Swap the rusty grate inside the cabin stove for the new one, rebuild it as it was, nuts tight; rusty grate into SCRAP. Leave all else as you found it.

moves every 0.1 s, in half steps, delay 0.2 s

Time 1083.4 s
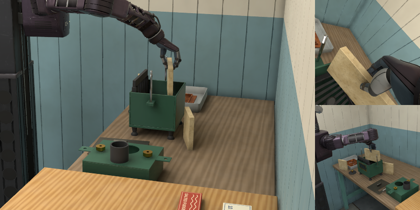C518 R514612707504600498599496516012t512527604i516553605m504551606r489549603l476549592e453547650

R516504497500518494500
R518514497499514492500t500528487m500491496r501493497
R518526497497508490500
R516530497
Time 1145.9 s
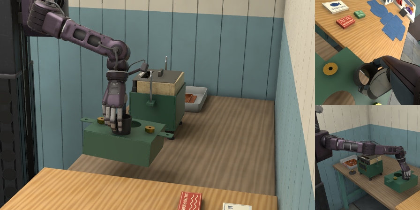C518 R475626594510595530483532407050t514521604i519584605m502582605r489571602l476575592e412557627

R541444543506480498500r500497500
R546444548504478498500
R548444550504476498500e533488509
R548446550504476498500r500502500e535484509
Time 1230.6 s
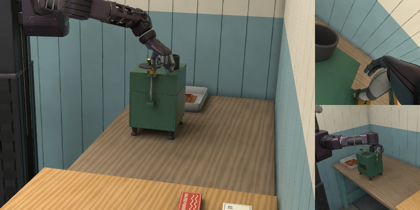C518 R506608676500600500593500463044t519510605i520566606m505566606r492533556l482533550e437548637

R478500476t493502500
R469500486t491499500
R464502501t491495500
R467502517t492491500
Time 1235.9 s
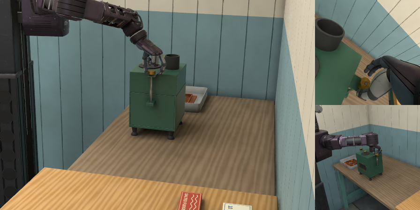C518 R498609677500600500593500463041t513512605i520566606m505566606r492533556l482533550e434548635

R531500486t500509500
R522500476t498510499
R506500468t496510499
R491500465t493507499
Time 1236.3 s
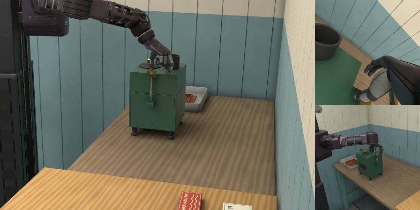C518 R505609677500600501593500463046t516507605i520566606m505566606r492533556l482533550e437548637

R476500474
R469498490t495499500
R467498506t498496500
R473498518t500494501
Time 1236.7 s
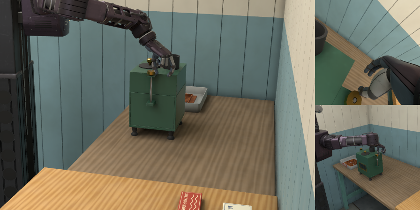C518 R505609671500600501593500463034t512519604i520566606m505566606r492533556l482533550e433549635

R480500529t502491501
R491500533t504491501
R505500537t507491501e527492516
R519498534t511495501
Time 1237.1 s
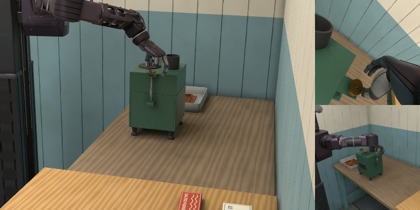C518 R500609672500600500593500463035t506518603i520566606m505566606r492533556l482533550e431549633

R531498520t512501501
R536498503t510506501
R529500486t505508501
R520500475t501507500
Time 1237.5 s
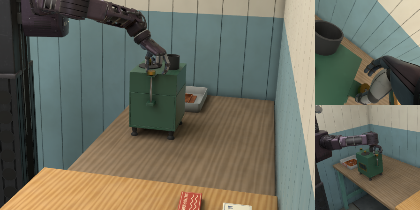C518 R502609678500600500593500463049t513505604i520566606m505566606r492533556l482533550e436548636

R509498467t498505500
R501498460t494504500
R481500464t493501500
R461500481
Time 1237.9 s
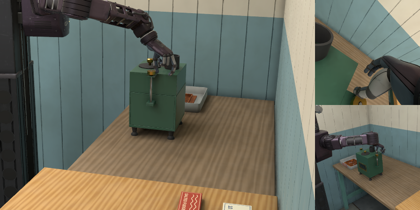C518 R507609673500600500593500463040t520514605i520566606m505566606r492533556l482533550e436548636

R452498504t498498500
R454498525
R469498542
R486500547t500501500i500499500m500499500e525492514
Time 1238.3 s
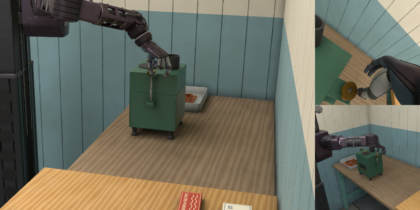C518 R501609668501600500593500463039t513515605i520566606m505566606r492533556l482533550e429549633

R495502534t500508499i499496499m500496499r500500499l500500499
R495502518t501518497i499491499m500492498r500500498l500500498
R492500505t500501500i500499500m500499500r500501500l500499500
R494500502t500496500r500500501l500500501
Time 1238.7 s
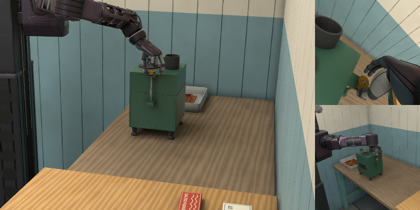C518 R497609675501600500593500463040t513513605i520566606m505565605r492533556l482533550e432548634

hold
R500500504498496500500
R500498504498488500500t500499500
R498498502500476500500
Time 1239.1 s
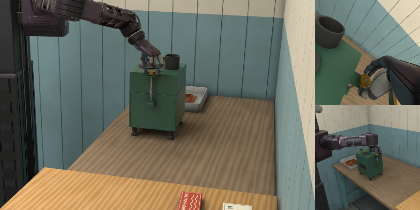C518 R496609676500600500593500463035t512516604i520563605m505563605r492534556l482533550e432548634

R498500500500446502500
R498500502500416502500
R498498502500404500500
R498498502502406500500
